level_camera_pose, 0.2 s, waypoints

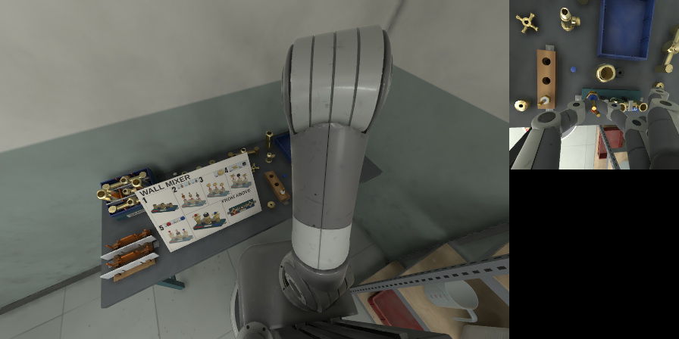R 231 658 520, 6 97 22, 88 -15 45, 3, tips 0 -15 175, 30 103 173, 0 11 177, -30 96 176. Camera 819, 0 80 59, 100 0 0
R558665380506597522588485545003t500500500i500500500m500500500r500500500

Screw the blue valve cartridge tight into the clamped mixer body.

R570665383508598520580482558000t500517492i500505497m500474486
